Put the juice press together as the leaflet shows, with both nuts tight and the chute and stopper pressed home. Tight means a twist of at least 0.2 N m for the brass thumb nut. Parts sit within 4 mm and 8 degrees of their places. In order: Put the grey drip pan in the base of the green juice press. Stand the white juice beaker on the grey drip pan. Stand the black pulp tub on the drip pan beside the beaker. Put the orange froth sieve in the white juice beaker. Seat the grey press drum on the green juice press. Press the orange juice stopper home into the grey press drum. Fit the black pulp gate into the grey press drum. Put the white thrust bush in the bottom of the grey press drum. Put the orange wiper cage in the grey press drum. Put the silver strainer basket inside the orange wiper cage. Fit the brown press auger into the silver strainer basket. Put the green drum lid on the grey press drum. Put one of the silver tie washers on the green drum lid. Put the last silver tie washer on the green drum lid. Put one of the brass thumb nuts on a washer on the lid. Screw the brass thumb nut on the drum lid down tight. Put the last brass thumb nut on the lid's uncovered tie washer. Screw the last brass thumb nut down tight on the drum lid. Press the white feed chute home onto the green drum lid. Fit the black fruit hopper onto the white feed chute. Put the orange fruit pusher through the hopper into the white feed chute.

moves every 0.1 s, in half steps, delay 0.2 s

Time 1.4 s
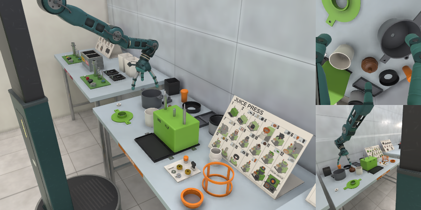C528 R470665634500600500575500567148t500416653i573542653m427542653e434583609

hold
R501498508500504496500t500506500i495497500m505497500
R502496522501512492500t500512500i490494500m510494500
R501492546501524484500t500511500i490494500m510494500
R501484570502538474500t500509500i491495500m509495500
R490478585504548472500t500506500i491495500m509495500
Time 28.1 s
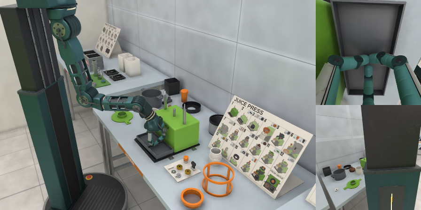C528 R488707535501600497400500492009t500493645i507504647m481511652e406646551

R501504498
R501506498
R500506500
R500506500
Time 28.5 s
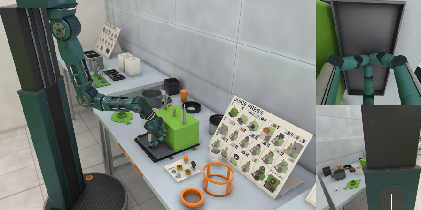C528 R488708535501600496400501492009t500493645i507504647m481511652e406646551

hold
hold
R500500500500500500500
R500496500
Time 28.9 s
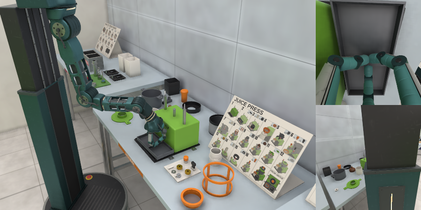C528 R488708535502600496400501492009t500493645i507504647m481511652e406646551

R500494500
R499494502
hold
hold
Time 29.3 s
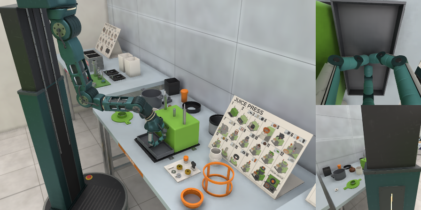C528 R488707535502600496400501492009t500493645i507504647m481511652e406646551

R501498498
hold
hold
hold
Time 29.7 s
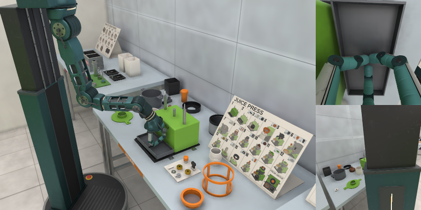C528 R488707535502600496400501492009t500493645i507504647m481511652e406646551

R498500503
R498502506499500502500
R499504504
R499506502
R500506500
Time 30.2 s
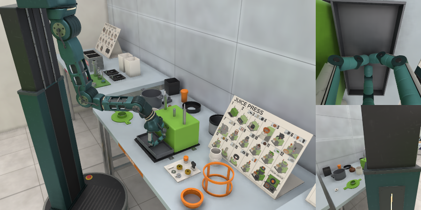C528 R488707535501600496400501492009t500493645i507504647m481511652e406646551

R500506500
hold
hold
R500500500
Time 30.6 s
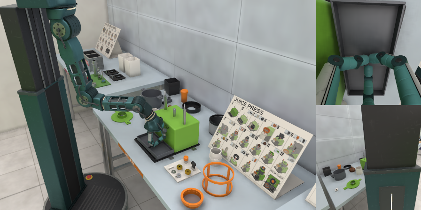C528 R488708535501600496400501492009t500493645i507504647m481511652e406646551

R498496499
R498494499
R500492500
hold
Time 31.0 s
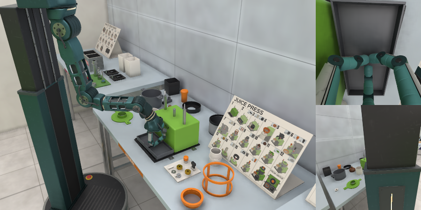C528 R488707535501600496400501492009t500493645i507504647m481511652e406646551

hold
hold
hold
hold
R497500500
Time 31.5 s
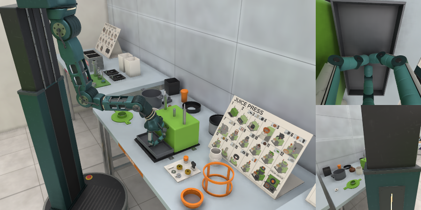C528 R488707535501600496400501492009t500493645i507504647m481511652e406646551

R496502502
R496504502
R499506502
R500506500
R500506500
